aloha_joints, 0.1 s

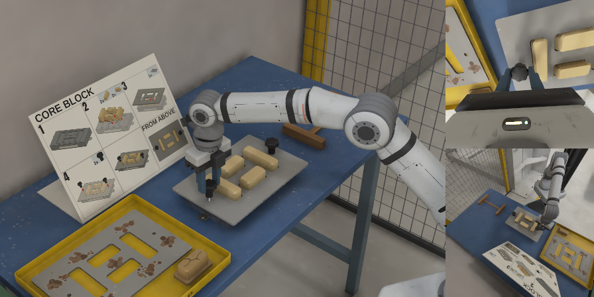R joints -51 42 62 0 75 -155, 481 515 97, 0 0 -100, 43 -90 0, 37. Torso joints 357. Base. Camera -713 848 1124, 77 -24 -59, -30 -95 -1
[-0.885, 0.740, 1.086, 0.001, 1.317, -2.703, 0.33, 0.357, 0.000, 0.000, 0.000]

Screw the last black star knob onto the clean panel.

[-0.885, 0.744, 1.097, 0.001, 1.302, -2.703, 0.24, 0.357, 0.000, 0.000, 0.000]
